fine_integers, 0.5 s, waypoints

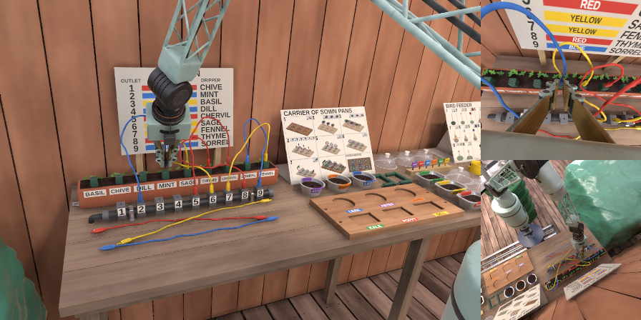R 422 -899 152, -5 -57 -82, -100 8 0, 11. Base. Camera 593 164 602, -35 -85 -38, -93 36 6
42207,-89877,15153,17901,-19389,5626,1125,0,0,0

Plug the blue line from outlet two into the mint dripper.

42178,-90351,13982,17771,-19331,5930,0,4,-5,0
